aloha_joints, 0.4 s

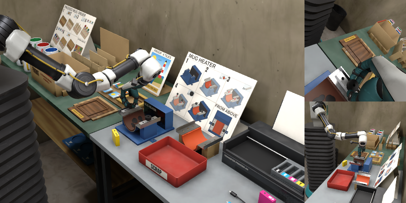R joints 32 34 66 67 -107 -94, 453 -396 111, 0 0 -100, -1 100 0, 20, tips 16 30 124, 24 65 125, 6 65 124, -10 43 56, -22 42 51. Torso joints 440. Base. Camera -768 -1303 952, 74 48 -48, 54 -84 0
[0.550, 0.587, 1.159, 1.161, -1.866, -1.647, 0.21, 0.016, 0.030, 0.124, 0.024, 0.065, 0.125, 0.006, 0.065, 0.124, -0.010, 0.043, 0.056, -0.022, 0.042, 0.051, 0.440, 0.000, 0.000, 0.000]

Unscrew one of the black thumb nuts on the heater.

[0.579, 0.570, 1.123, 1.132, -1.903, -1.700, 0.22, 0.015, 0.030, 0.123, 0.024, 0.066, 0.125, 0.006, 0.066, 0.124, -0.010, 0.041, 0.056, -0.021, 0.041, 0.052, 0.440, 0.000, 0.000, 0.000]
